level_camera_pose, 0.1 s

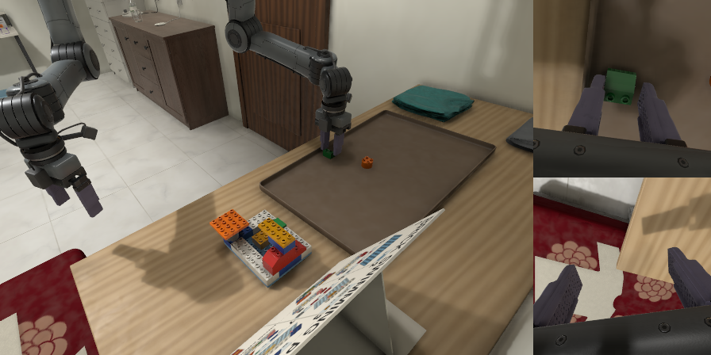R -441 421 494, 0 100 0, 91 1 -41, 94. L 161 525 812, 0 100 0, 67 0 -74, 38. Base. Camera 560, -5 61 79, 100 7 0
R390605373500600500591501459094 L540631453500600500567500426038 B500500500

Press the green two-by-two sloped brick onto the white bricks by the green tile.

L540632453
